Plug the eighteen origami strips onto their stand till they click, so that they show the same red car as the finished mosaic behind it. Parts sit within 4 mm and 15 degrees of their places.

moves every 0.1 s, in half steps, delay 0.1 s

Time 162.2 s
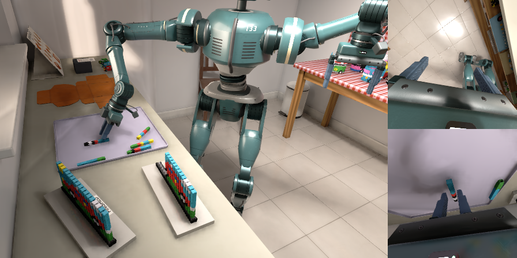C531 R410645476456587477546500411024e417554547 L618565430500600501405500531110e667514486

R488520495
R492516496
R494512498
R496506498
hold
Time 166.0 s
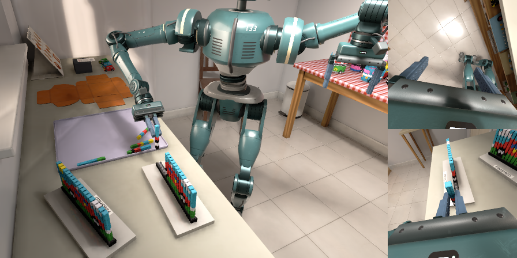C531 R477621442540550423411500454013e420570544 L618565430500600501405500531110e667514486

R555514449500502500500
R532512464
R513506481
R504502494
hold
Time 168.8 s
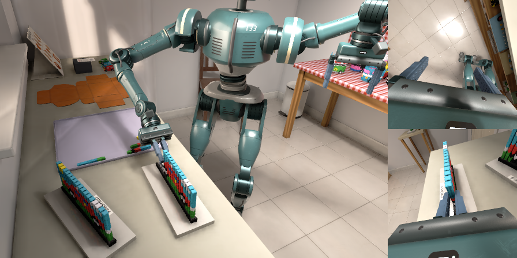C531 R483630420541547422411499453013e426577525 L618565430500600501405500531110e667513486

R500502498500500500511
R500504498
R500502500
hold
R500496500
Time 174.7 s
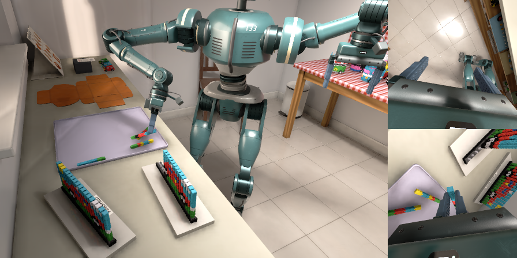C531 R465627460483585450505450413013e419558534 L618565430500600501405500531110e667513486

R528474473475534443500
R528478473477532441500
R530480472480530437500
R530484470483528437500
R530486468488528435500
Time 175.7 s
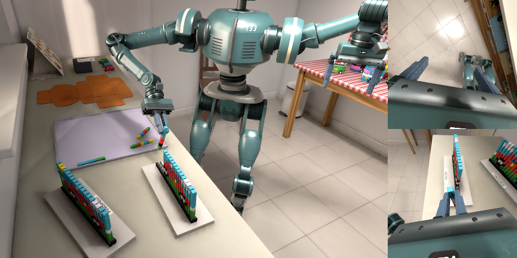C531 R481618443534555424413487452013e419567542 L618565430500600501405500531110e667514486

R526512457499504478500e518544471
R518512469e513532477
hold
hold
R500498500
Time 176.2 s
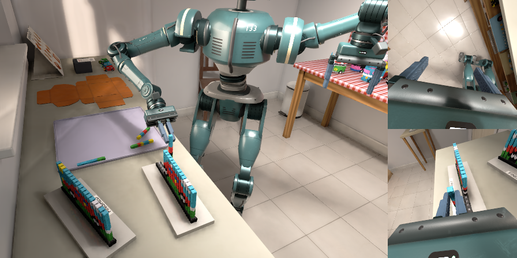C531 R486620436539550423411500454013e422574537 L618565430500600501405500531110e667514486

hold
hold
hold
R489502483
R476504465498500498500
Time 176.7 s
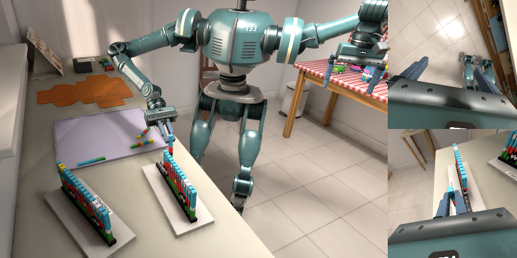C531 R486620436539550423411500454013e422573537 L618565430500600501405500531110e667514486

R474504456
R480504461498500498500
R490502469
R493502476
R499502482
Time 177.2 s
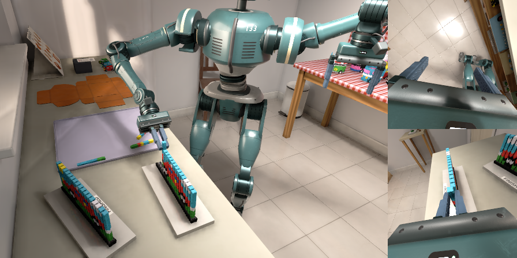C531 R481621425540548422411500454013e423571530 L618565430500600501405500531110e667513486

R501504490
R502504496
R500508498
R500512500
R500516500
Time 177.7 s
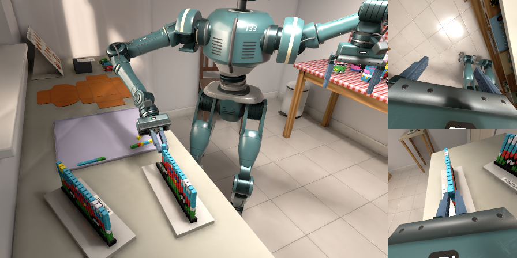C531 R481623424540548422411500454013e423572528 L618565430500600501405500531110e667513486

R500518500
R500518500
R500512500
hold
hold
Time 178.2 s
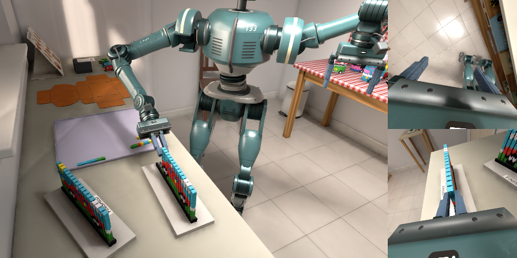C531 R481626424540548422411500454013e424574528 L618565430500600501405500531110e667513486

R500500500500500500500
hold
hold
hold
R500502500500500500511
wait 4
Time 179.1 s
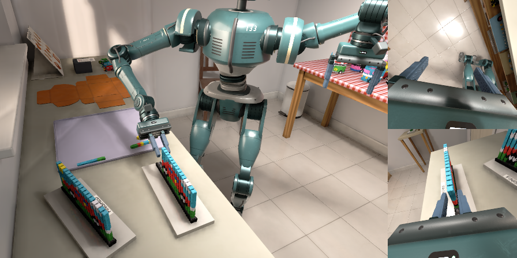C531 R481626424540548422411500454024e424575529 L618565430500600501405500531110e667514486

R500496504
R495486522
R491476546502500500500
R494470574516502497500
R501472594533502492500
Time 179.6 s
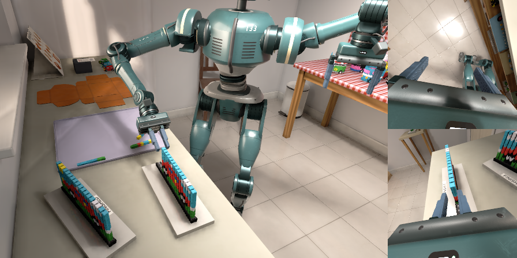C531 R480622433540551424411503455024e421570536 L618565430500600501405500531110e667514486

R505480598549504489500
R505492596559508487500
R501502594565510490500e491456520
R495508594569512492500e493466514
R485514587568514494500e498476502
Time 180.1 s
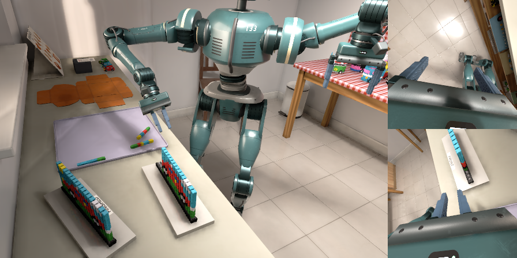C531 R479620457541579454409530471024e417557544 L618565430500600501405500531110e667514486

R475520583568516498500
R462526574568518504500
R452528567568520508500
R443532559567520512500
R437536551565520514500
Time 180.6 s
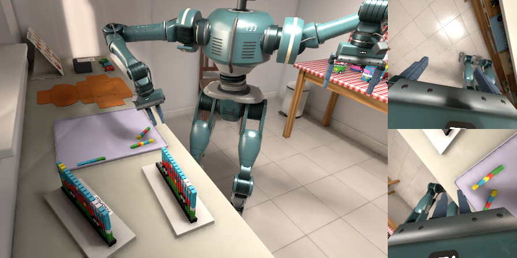C531 R469626476533594500406533507024e417555541 L618565430500600501405500531110e667513486

R432540542563522520500
R430542536561520523500
R434544530553518523500
R440548527543514522500
R459546524525508515500
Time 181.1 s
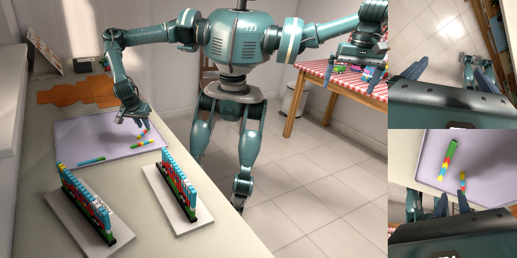C531 R452638486520588543406504534024e420559528 L618565430500600501405500531110e667513486

R477540521512504507500
R491524512
hold
hold
R500500500
hold
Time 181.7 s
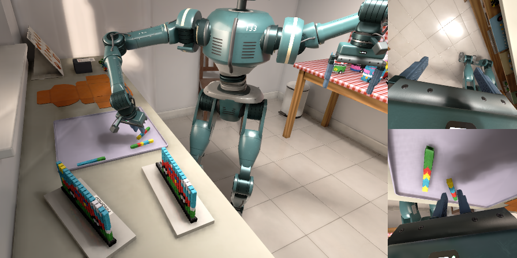C531 R449643488518586547407500536024e421561527 L618565430500600501405500531110e667513486

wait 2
R505518510e500500500
R509534521
R509532521
R505522512
R502512506
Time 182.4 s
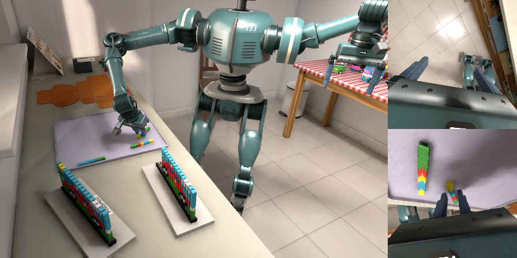C531 R450648492518586547407500536024e421562528 L618565430500600501405500531110e667513486

R500508502
hold
hold
R500500500
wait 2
R500500500500500500485
hold
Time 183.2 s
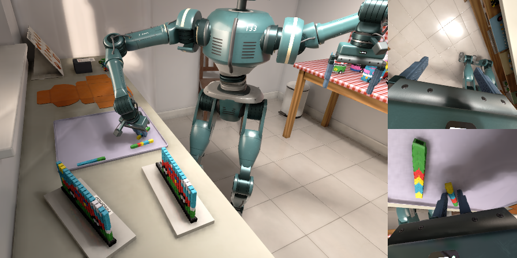C531 R450650492518587547407500536024e421563528 L618565430500600501405500531110e667513486

hold
hold
R502488498
R504464496500500500495
R509442486490496495500
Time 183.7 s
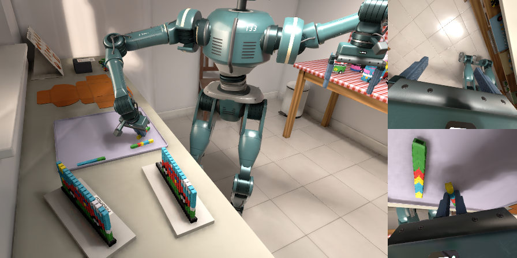C531 R451648492518587547407500536014e421562528 L618565430500600501405500531110e667513486

R517432477475490487500
R524434465459486480500
R528442460449482477500
R533452454443480477500
R535458448441480481500
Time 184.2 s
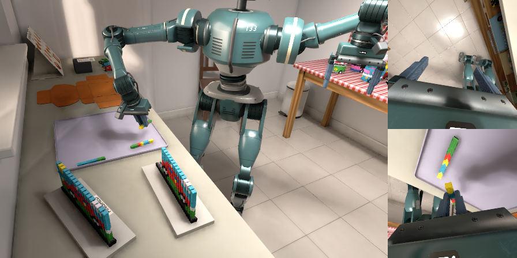C531 R456632484527594520405523521013e417555541 L618565430500600501405500531110e667513486

R537464444439480485500
R539468442439480489500
R539474440436480492500
R542478438436480496500
R542484434436482498500
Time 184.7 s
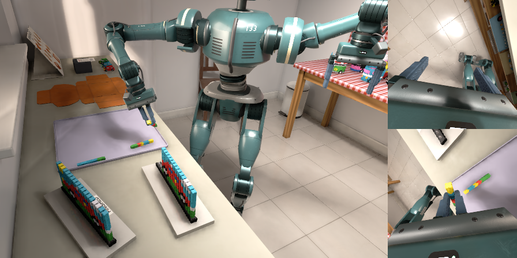C531 R466623469538589474408535485013e417555550 L618565430500600501405500531110e667513486

R540488434436484502500
R538492436438488507500e500512492
R535496440439490509500e503522484
R535500440443492509500e507546482
R539506440449492509500e515574481
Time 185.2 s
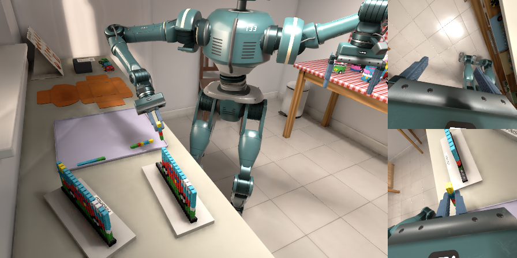C531 R476621452541565435410515458013e418561548 L618565430500600501405500531110e667514486

R537512440459496510500e523592481
R527514447478500507500e525578475
R518514459492502502500
R509508478
R502504494
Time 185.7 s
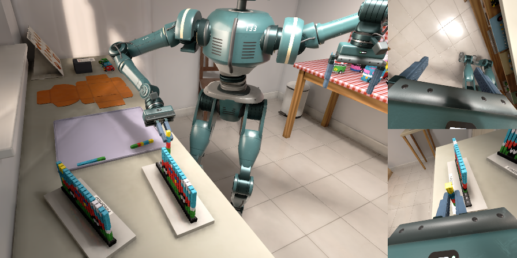C531 R484623440540550423411500454013e422576543 L618565430500600501405500531110e667513486

R498500500
hold
hold
R487504481
R476506463
R475504455498500500500
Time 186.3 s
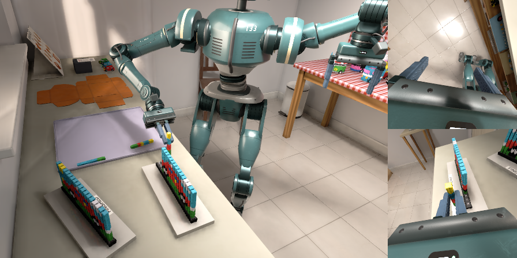C531 R484624438539550423411500454013e422576541 L618565430500600500405500531110e667514486

R480504459
R488504467498500500500
R495502476
R499502484
R501502488
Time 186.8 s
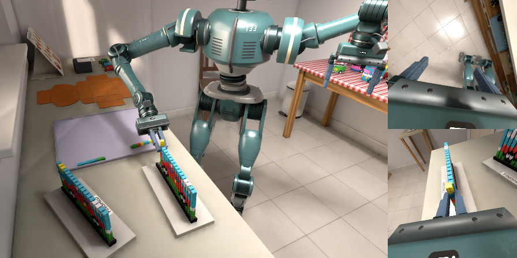C531 R479625428540549422411500454013e423574533 L618565430500600501405500531110e667514486

R500506494
R500508498
R502512500
R500516500
R500518500
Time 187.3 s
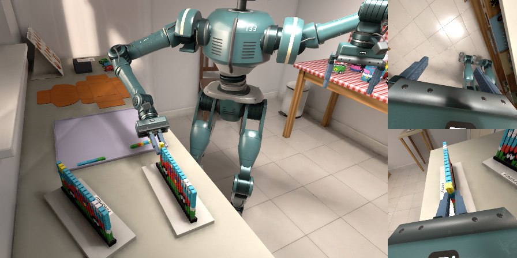C531 R480627427540549422411500454013e424576532 L618565430500600501405500531110e667514486

R500518500
hold
R498508500500500500500
hold
hold
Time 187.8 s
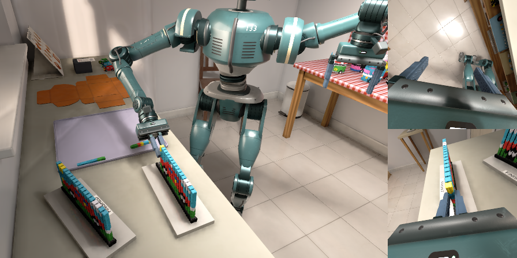C531 R480629427540548422411500454013e424577532 L618565430500600500405500531110e667513486

R500500500500500500500
hold
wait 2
R500502498500500500511
R498504500
hold
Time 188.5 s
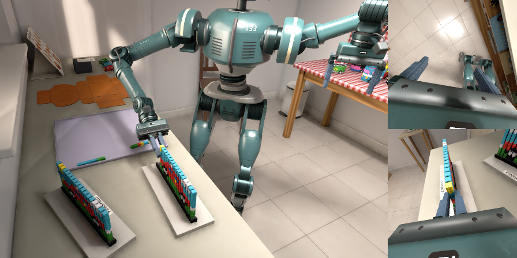C531 R480630427540548422411500454020e424577532 L618565430500600501405500531110e667514486

R500500500
hold
R500496502
R491486520
R482474539500500504500
R475468559501494520500
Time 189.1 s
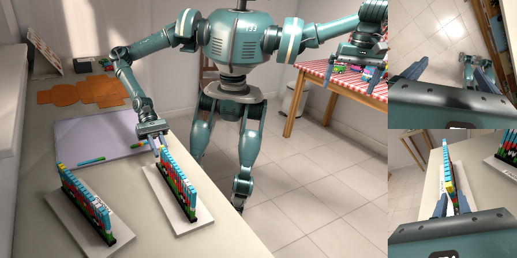C531 R478628430540548422411499454024e422575537 L618565430500600501405500531110e667514486

R472468569502488536500
R472476567503482552500
R479488561505478560500
R481496555509474563500
R481500555511470563500
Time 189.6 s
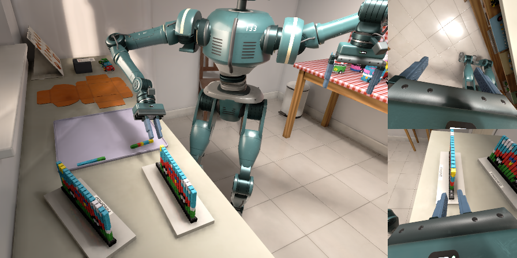C531 R472622445530561427423471444024e418565546 L618565430500600501405500531110e667514486

R481504553513468561500e496470506
R481508553515466559500
R481512551519464557500
R483518551521462555500
R485520547523460553500
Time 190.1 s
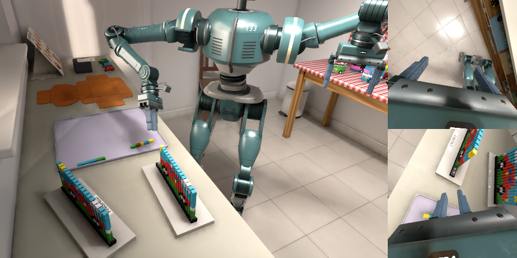C531 R466623460508582443472447420024e417558548 L618565430500600501405500531110e667513486

R483524545525458551500
R484526541529458548500
R484530539531456546500
R484532535534456544500
R484534529534456540500e507504450
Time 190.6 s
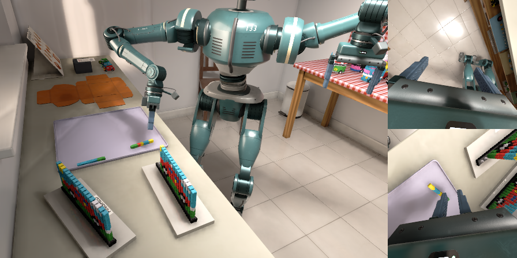C531 R462630471487592463527468409024e418559541 L618565430500600501405500531110e667513486

R485540525534458534500
R485542519530464528500
R485544511521478517500
R486542503510490507500
R492526500
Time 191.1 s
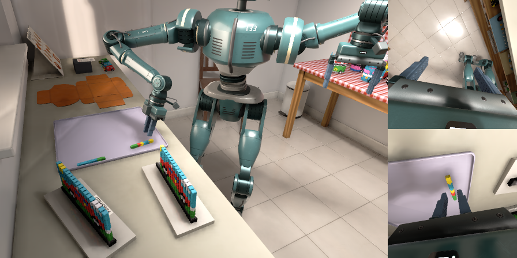C531 R458640476472594480557499418024e420561532 L618565430500600501405500531110e667514486

R498508502500500500500
R500500500
R500500500
hold
hold
R496516494
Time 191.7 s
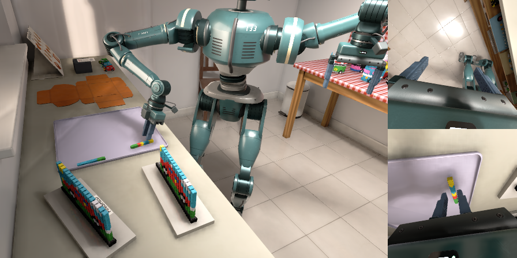C531 R457643476472594480558500418024e420562532 L618565430500600501405500531110e667514486

R491532489500502500500
R491532489
R494520494
R498512498
R498508500
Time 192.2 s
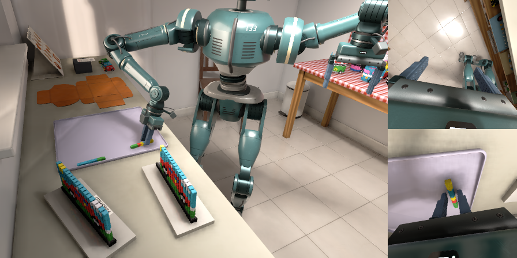C531 R456649474472594481557500418024e421565530 L618565430500600501405500531110e667514486

hold
hold
hold
R500500500500500500485
hold
hold
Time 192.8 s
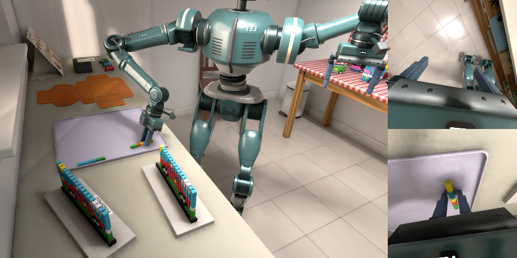C531 R455650474472594481557500418016e421565530 L618565430500600501405500531110e667514486

hold
R500486498
R502462498500500498495
R506442494490508493500
R513434489477522483500
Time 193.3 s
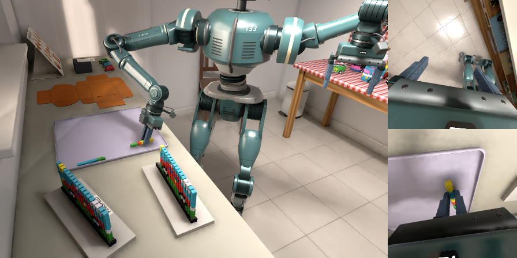C531 R456645474473594480557499418013e420562532 L618565430500600501405500531110e667514486

R517438485468534472500
R519446481462542464500
R519458479460544460500
R521464479462544456500
R523466477465542450500
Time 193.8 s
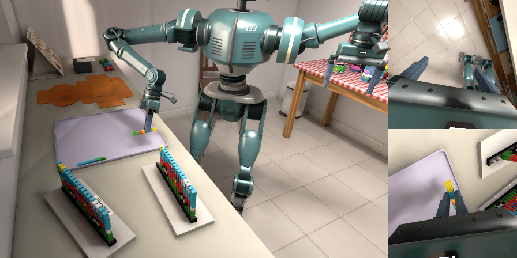C531 R460631469489590458521461410013e417559547 L618565430500600501405500531110e667514486

R523470475467540448500
R524474473471538446500
R528476472473536442500
R528480470475534441500
R528484470477532439500
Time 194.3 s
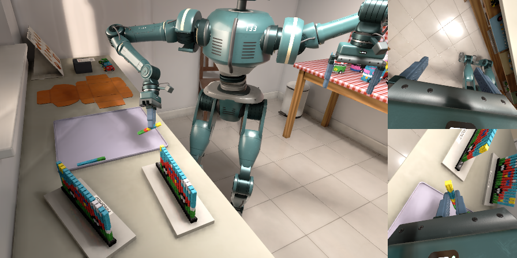C531 R467623463512575435465442426013e417558555 L618565430500600501405500531110e667514486

R524488471483528441500e502506504
R521492475487522445500
R521494475489518451500
R521498477493516454500
R519498475493514452500
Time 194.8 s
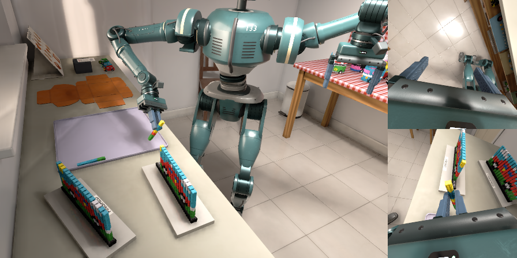C531 R473621456529556422426461444013e418563556 L618565430500600501405500531110e667513486

R519500475493512450500
R522504469495512450500
R526508459495510450500e528580494
R527512453496506462500e527574481
R524514457499504482500
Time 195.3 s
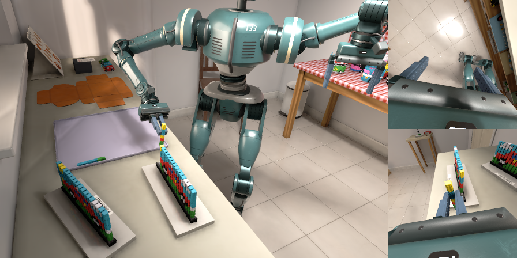C531 R480622447542536417411497454013e424581556 L618565430500600501405500531110e667514486

R518510471500502496500
hold
hold
hold
R500500500
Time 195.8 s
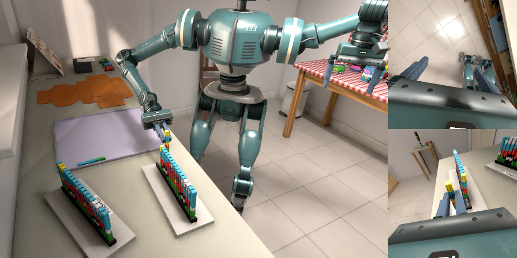C531 R482624442542534416411500455013e426585553 L618565430500600501405500531110e667514486

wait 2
R489502481
R478504465498500500500
R476506457
R482506463498500500500
R490502469498500500500
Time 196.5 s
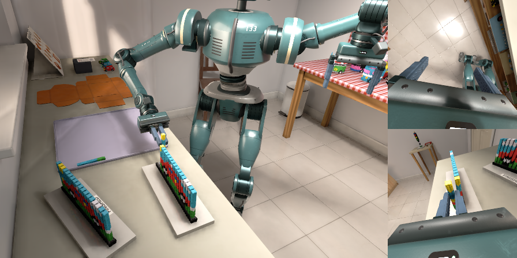C531 R479625435543533416411500455013e425583545 L618565430500600501405500531110e667514486

R495502476
R499502482
R501504490
R500506496
R500508500
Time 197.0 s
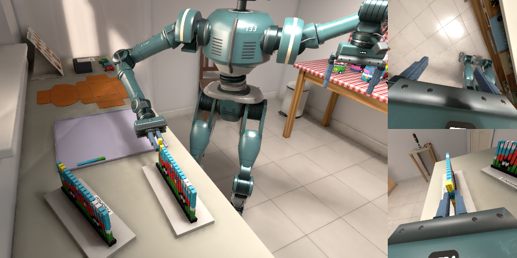C531 R478625430543532416411500455013e425583541 L618565430500600501405500531110e667514486

R500512500
R500516500
R500518500
R500518500
R500512500
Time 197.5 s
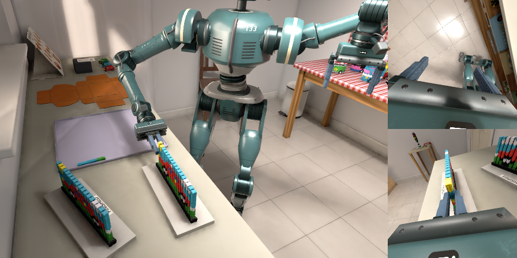C531 R478629430543533416411500455014e426585541 L618565430500600501405500531110e667514486

R500508500500500500500
hold
hold
R500504500500500500511
hold
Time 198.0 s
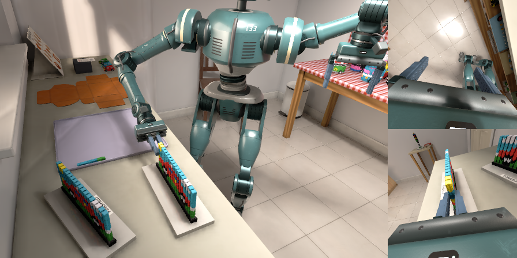C531 R478629431543532415411500454014e426585541 L618565430500600500405500531110e667514486

R500500498
R500496500
hold
R498496504
R491488522
